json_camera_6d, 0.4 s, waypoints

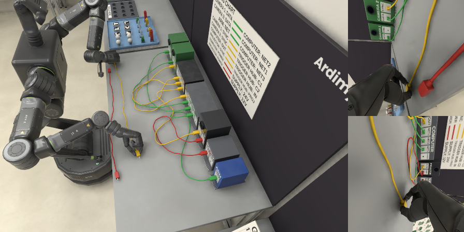R -167 165 1002, 29 95 14, 91 -32 26, 3, tips 15 34 124, 17 60 125, 7 44 68, -10 40 60, -21 39 55. L -386 -351 1420, -21 -8 97, -96 22 -19, 3, tips 15 -33 124, 16 -60 126, 6 -44 68, -10 -40 59, -21 -41 54. Base. Camera 1777, 0 -63 -78
{"right": {"position": [-0.167, 0.165, 1.002], "rotation": [-0.294, -0.056, 0.954, 0.911, -0.317, 0.262], "gripper": 0.003, "thumb": [0.015, 0.034, 0.124], "index": [0.017, 0.060, 0.125], "middle": [0.007, 0.044, 0.068], "ring": [-0.010, 0.040, 0.060], "little": [-0.021, 0.039, 0.055]}, "left": {"position": [-0.386, -0.351, 1.420], "rotation": [0.204, 0.972, 0.121, -0.956, 0.224, -0.188], "gripper": 0.003, "thumb": [0.015, -0.033, 0.124], "index": [0.016, -0.060, 0.126], "middle": [0.006, -0.044, 0.068], "ring": [-0.010, -0.040, 0.059], "little": [-0.021, -0.041, 0.054]}, "base": [0.000, 0.000, 0.000]}

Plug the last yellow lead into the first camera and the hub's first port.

{"right": {"position": [-0.165, 0.150, 0.995], "rotation": [-0.300, -0.055, 0.952, 0.908, -0.323, 0.268], "gripper": 0.000, "thumb": [0.017, 0.050, 0.118], "index": [0.019, 0.044, 0.119], "middle": [0.007, 0.044, 0.064], "ring": [-0.010, 0.041, 0.057], "little": [-0.021, 0.041, 0.052]}, "left": {"position": [-0.381, -0.360, 1.408], "rotation": [0.197, 0.973, 0.121, -0.959, 0.217, -0.183], "gripper": 0.000, "thumb": [0.016, -0.042, 0.122], "index": [0.017, -0.052, 0.124], "middle": [0.006, -0.044, 0.064], "ring": [-0.011, -0.041, 0.058], "little": [-0.021, -0.042, 0.051]}, "base": [0.000, 0.000, 0.000]}
